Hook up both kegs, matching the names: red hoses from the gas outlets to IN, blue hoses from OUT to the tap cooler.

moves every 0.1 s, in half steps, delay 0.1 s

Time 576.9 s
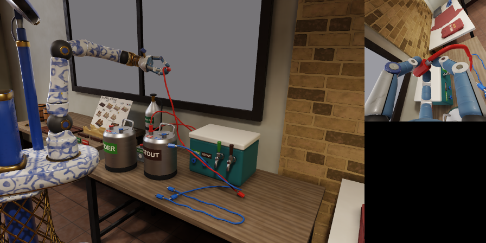C515 R481515591593522472471592474022t500484649i516513647m484513648e363497553

R499438506509496502500
R499466504
hold
R500498500
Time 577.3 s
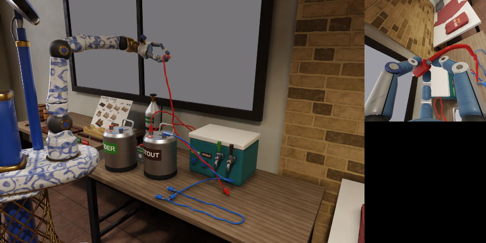C515 R481502593594526476470593480022t500484649i516513647m484513648e363497552

hold
hold
hold
hold
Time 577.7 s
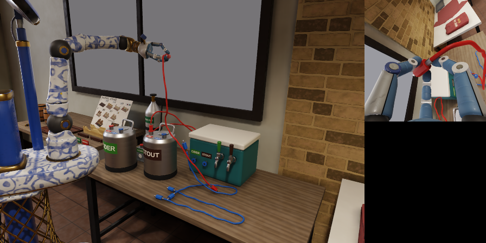C515 R481502593594525476470593480022t500484649i516512647m484513648e363497552

hold
hold
R500500500
hold
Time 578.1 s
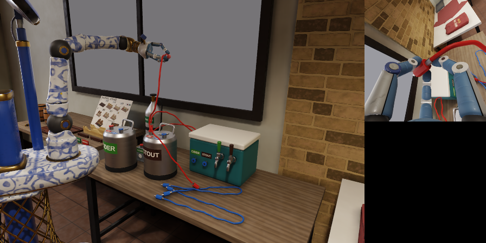C515 R481502593594525476470593480022t500484649i516512647m484513648e363497552

hold
hold
hold
hold
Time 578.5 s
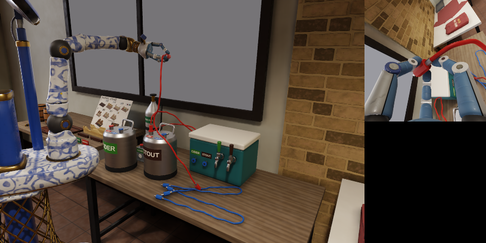C515 R481502593594525476470593480022t500484649i516512647m484513648e363497552

hold
hold
hold
hold
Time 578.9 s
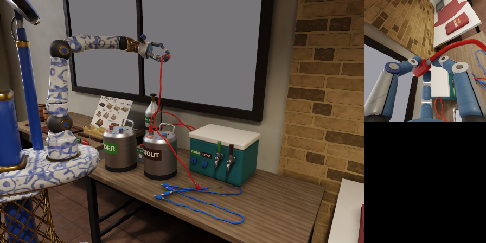C515 R481502593594525476470593480022t500484649i516512647m484513648e363497552

hold
hold
hold
hold
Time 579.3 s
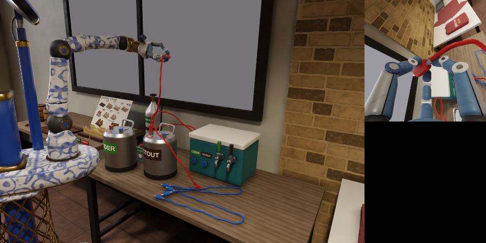C515 R481502593594525476470593480022t500484649i516512647m484513648e363497552

hold
hold
R484508513494486503500
R465520529487470509500
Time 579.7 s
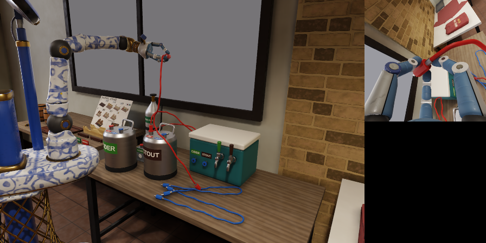C515 R481502593594525476470593480022t500484649i516512647m484513648e363497552

R446530545480456514500
R434542560475446517500
R426548569468446523500
R419550575464454523500
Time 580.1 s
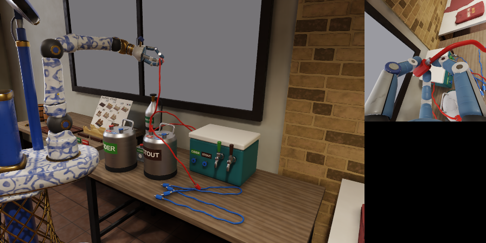C515 R471509603595532500471587459022t500484649i516512647m484513648e356496543

R416552582458466526500
R416550583454478527500
R417550585450488526500
R415550586448494524500
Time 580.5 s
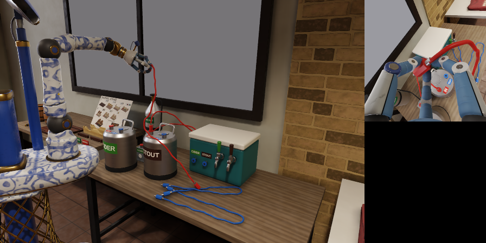C515 R453520619586550511471565430022t500484649i516512647m484514648e356496544

R413552586447498521500
R412556582448500516500
R410564571451498510500
R408572561454494503500e496526586
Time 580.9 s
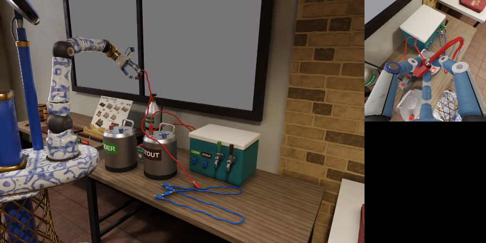C515 R435531636577563492466530411022t500484649i516512647m484514648e363498564

R408578549460490494500
R408584538467484486500
R409590524471480479500
R409594514477476474500
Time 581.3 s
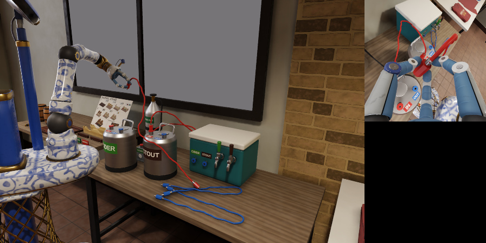C515 R416547647580556481474504404022t500484649i516512647m484514648e360503578

R411598505482472471500
R416602500486468468500
R422606497486468468500
R428610496488470470500
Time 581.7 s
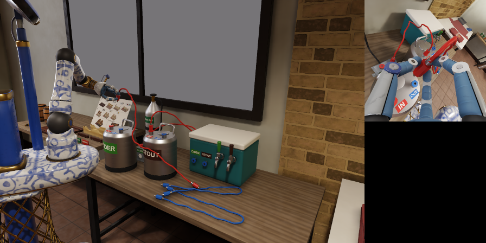C515 R398567649593535492494494400022t500484649i516512647m484514648e354506585

R444608497489474474500
R461602497492480479500
R482586500493486487500
R496564501497492494500
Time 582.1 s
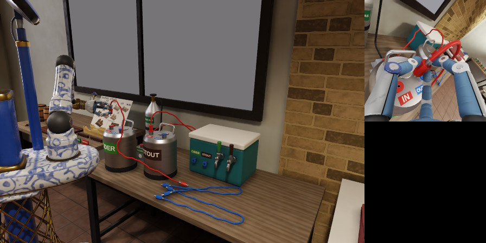C515 R386589649598516509511485402022t500484649i516512647m484514648e345515598

R504534499
hold
hold
hold
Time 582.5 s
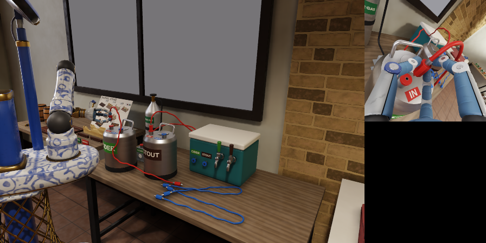C515 R385598650598513512514484402022t500484649i516512647m484514648e344521604

hold
R500508502502500500500
R499516504504500501500
R499520506505500503500
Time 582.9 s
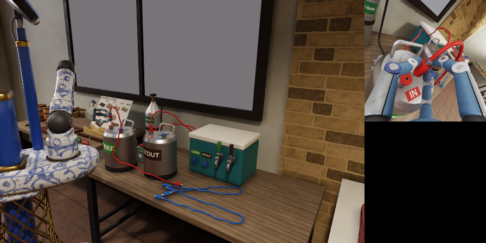C515 R385599650598514512514484402022t500484649i516512647m484514648e344521604

R499518504505500503500
R500516502
R500510500
R500508500
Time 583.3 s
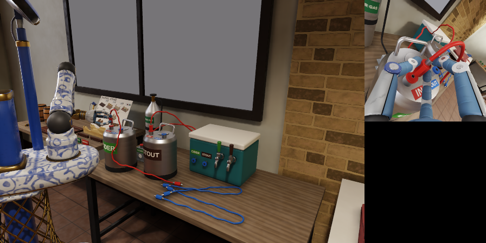C515 R385603651598515513514488402022t500484649i516512647m484514648e343523606

R500508500
R500510500
R500512500
R500516500504500501500
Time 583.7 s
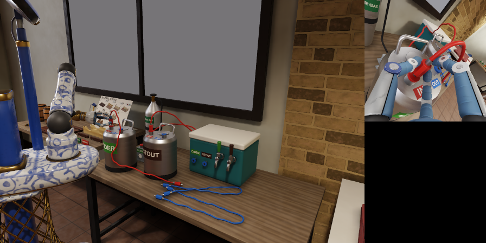C515 R385604651598515513514488402022t500484648i516512647m485514648e343525607

R500520500511500502500
R500520498515500501500
R500522498515500503500
R500524498515500503500
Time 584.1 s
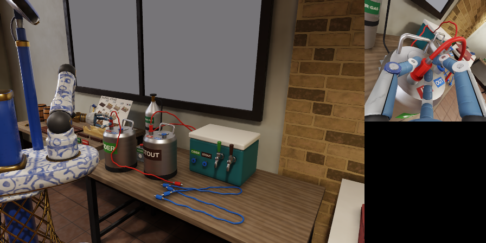C515 R385606651598514514514495401022t500484649i519510648m488515647e342526609

R500526498515498503500
R498516500509498502500
hold
hold
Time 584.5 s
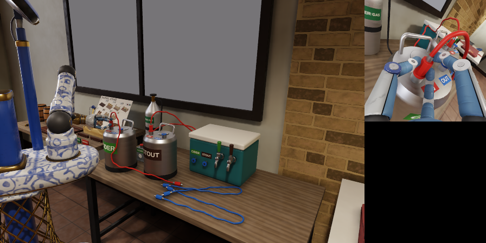C515 R385609651598513516515506401023t500484649i523508648m493516645e342528610

R500500500482500501500
R500490500469500500500
R500490500475500499500
hold
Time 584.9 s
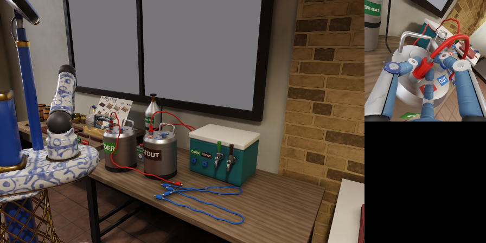C515 R385608651598515514515496401023t500484648i521510648m490516646e342527609

hold
hold
R500496498t500495498i497499498m494495500
R499494494t500488497i501502498m488498500
R497494493t500483496i507505497m482500499
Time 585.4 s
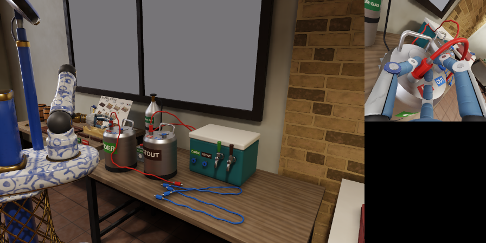C515 R385608651598516514515492401023t500483648i520511648m488515647e343526609

R497496493t500485497i509505498m483501499
R497494493t500495500i506503500m491502499
R492490491t500501502m500501501
R478486492t500504502i500500501
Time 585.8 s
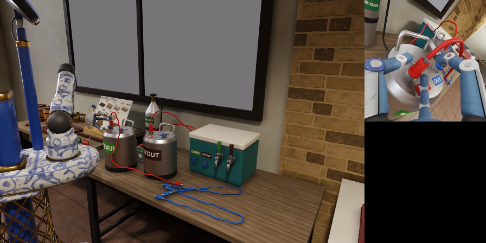C515 R385606649598515514515491402049t500466645i526515645m470514646e342525608

R465480497498498500500m504500501
R463460511494478509500
R471440528489456518500
R489432537486442523500
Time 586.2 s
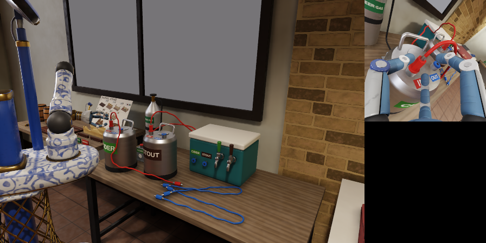C515 R378601650596518519522490403045t500470646i526515646m473515647e341520603

R503436544485438525500
R511440547485438525500
R515440546485436525500
R521444535484436521500
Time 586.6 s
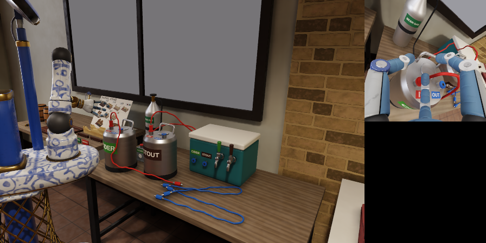C515 R377589659575538554562487422044t500470647i526515646m474515647e351503578

R526448519483436518500
R534454497482438512500
R542462477481438506500
R550468454480438500500
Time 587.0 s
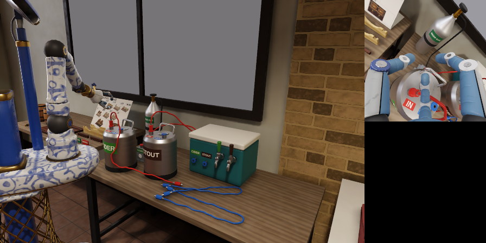C515 R381579664541553574590489459044t500470647i526515646m474515647e356496553

R556476434478440494500
R563484414477442488500
R568490401475444485500
R570494391476448480500
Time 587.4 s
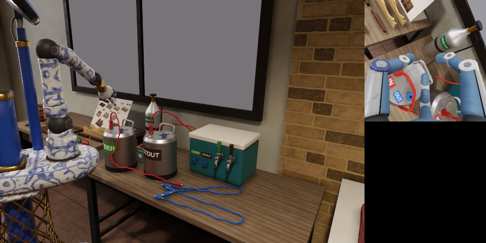C515 R391574651509565576598482503044t500470647i526515646m474515647e355496538

R570500387478452480500
R566502387479458478500e503502483
R564506388479460476500e503502485
R559506395483464477500
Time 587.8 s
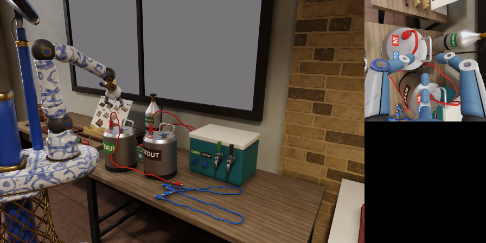C515 R404574627494575566587471541044t500470647i526515646m474515647e354497532

R554508402486470478500
R542506423489476484500
R532506443491484487500
R519504470495492493500
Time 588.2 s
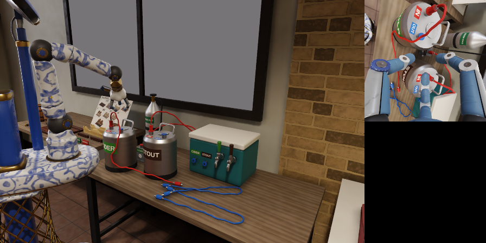C515 R414575606492582557570464562044t500470647i526515646m474515647e354497530

R508502490
hold
R502500502
hold
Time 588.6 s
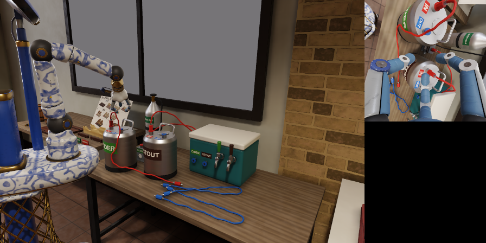C515 R416576602492583555566463565044t500470647i526515646m474515647e354497530

hold
B502500500
B509501500
B518501500
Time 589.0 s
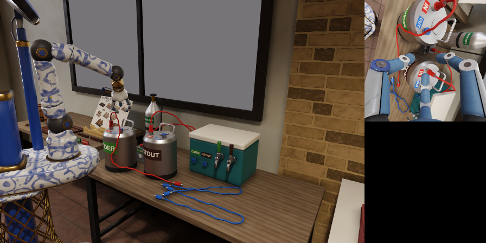C515 R417575603492583555566463565044t500470647i526515646m474515647e354497530

B528502500
B535502500
B541503500
B543503500
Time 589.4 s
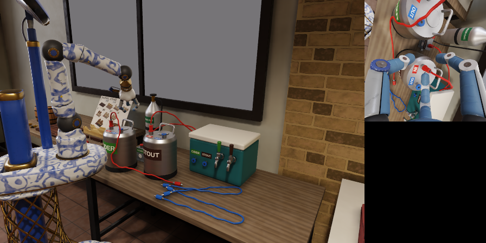C515 R427576609492583555566463565044t500470647i526515646m474515647e364497536

B544503500
B541502500
B536502500
B529502500
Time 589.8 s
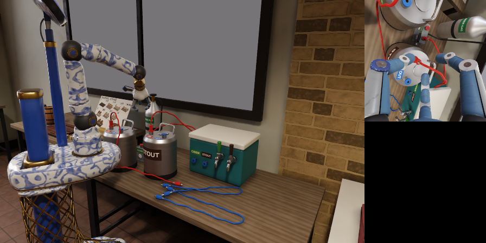C515 R443576618492583555566464565044t500470647i526515646m474515647e380497545

B522501500
B512501500
hold
hold
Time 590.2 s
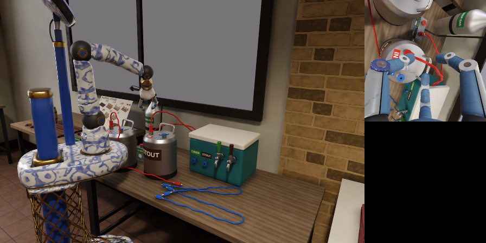C515 R451576622492583555566464565044t500470647i526515646m474515647e388497549

hold
hold
hold
hold
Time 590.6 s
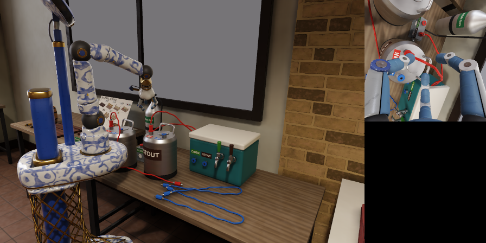C515 R450576622492583555566463565044t500470647i526515646m474515647e388497549

hold
R515514481495494495500
R533530461490486492500
R552546441483480487500
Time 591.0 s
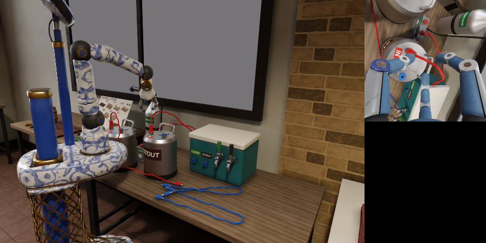C515 R452578619493585552563463568044t500470647i526515646m474515647e388497550

R562556429479476484500
R566564422476474480500
R566570422476474480500
R567574424476474480500
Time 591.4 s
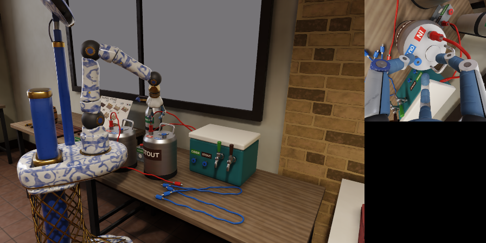C515 R464590604494592539546468583044t500470647i526515646m474515647e395496561

R567576428476474480500
R566580432476476480500
R563586439476478480500
R561596447478482480500
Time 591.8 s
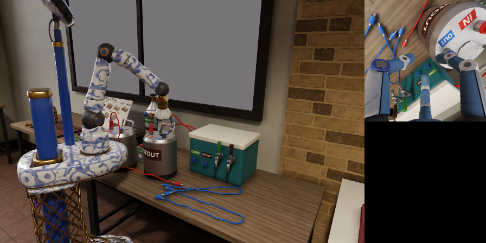C515 R478606588501597523526477594044t500470647i526515646m474515647e408499577

R556602461480486479500
R546610483482492481500e573546549
R535618503487496484500e572550547
R528620517489500486500
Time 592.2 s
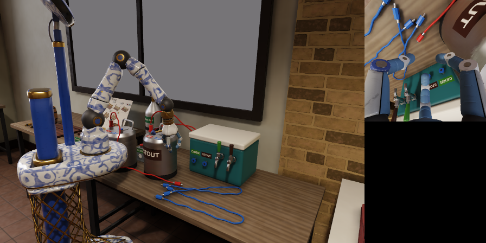C515 R489628582511599511515488598044t500470647i526515646m474515647e425507588

R522622520491504487500
R516614519494504491500
R514606518497502493500
R509586513
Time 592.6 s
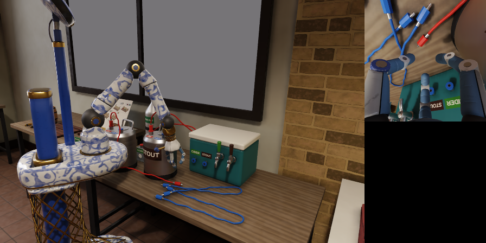C515 R494653585518598505515493599044t500470647i526515646m474515647e441520593

R506562509e548536472
R501532506
hold
hold
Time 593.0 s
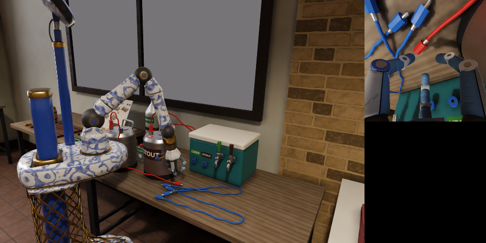C515 R495664587519598504515493599044t500470647i526515646m474515647e451528589

hold
Rt500487500i491494500m509495500
Rt500485500i489493500m511494500
hold
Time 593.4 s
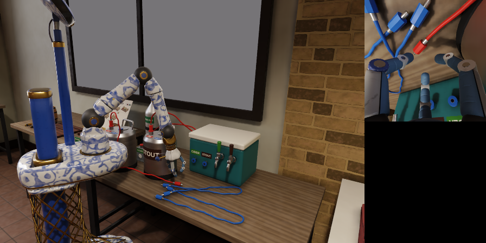C515 R495664587519598505515492599043t500463647i522513646m478513647e451528589

Ri495497500
hold
hold
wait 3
R501532506494502501500
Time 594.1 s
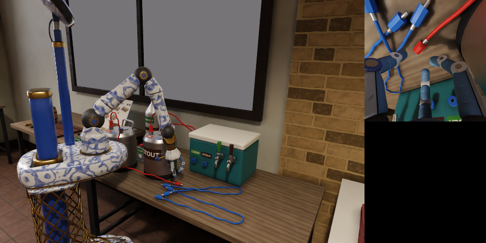C515 R495664587519598505515492599037t500455646i515509646m485509647e451528589

R503562514489502504500
R503570514491500506500
R500556510494500503500
R500538502
